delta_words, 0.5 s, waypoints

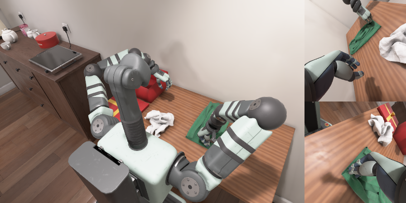R 179 837 569, 28 94 -20, -75 35 56, 0, tips 12 35 106, 18 41 105, 4 43 107, -10 39 102. L -11 713 884, 4 100 9, -93 0 36, 18, tips 13 -24 105, 18 -54 106, 3 -55 106, -11 -54 102. Base. Camera 863, -8 67 73, 99 11 0

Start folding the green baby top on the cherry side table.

R left 14 up 2 away 7 tipaway 0t505536482i496480489m501487493r500501500 L right 0t500501500i500500500m500500500r500500500 B500500500
